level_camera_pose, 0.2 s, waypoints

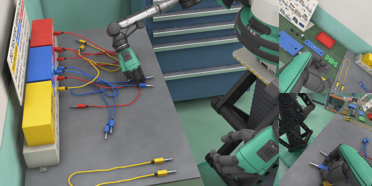R -19 923 1254, 35 93 12, 24 3 -97, 2, tips 15 34 124, 16 57 126, 7 44 69, -9 40 61, -21 39 55. L 157 621 582, -47 57 68, 57 -40 72, 25, tips 15 -26 124, 21 -67 126, 4 -67 125, -12 -68 122, -27 -69 109. Base. Camera 939, -2 62 78, 100 3 0
R495731563535593512524503403002t500500500i500500500m500500500r500500500l500500500 L539655395453557568557460572025t500500500i500500500m500500500r500500500l500500500 B500500500

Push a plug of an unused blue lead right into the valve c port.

R495731563535593512524503403000t502517494i502483493m500500498r500500498l500500498 L539655395453557568557460572026
